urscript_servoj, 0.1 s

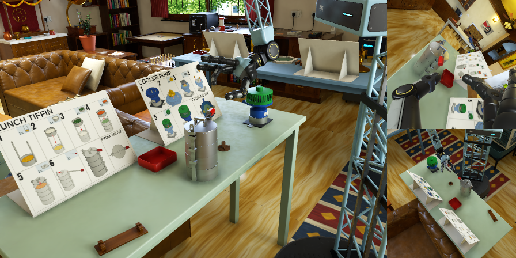R joints 50 71 -9 122 -95 -77 33, 464 -188 263, 66 67 -34, 68 -35 65, 49, tips 0 -37 175, 30 124 157, 0 36 178, -30 125 157. Torso joints 865. Base. Camera 503 989 627, 6 -91 -41, -100 -5 -4
servoj([0.8784, 1.2347, -0.1495, 2.1234, -1.6621, -1.3411, 0.5751])
rq_move(172)
set_thumb([0.000, -0.037, 0.175])
set_index([0.030, 0.124, 0.157])
set_middle([0.000, 0.036, 0.178])
set_ring([-0.030, 0.125, 0.157])
set_torso([0.865])
set_base([0.000, 0.000, 0.0000])

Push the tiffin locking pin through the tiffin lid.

halt
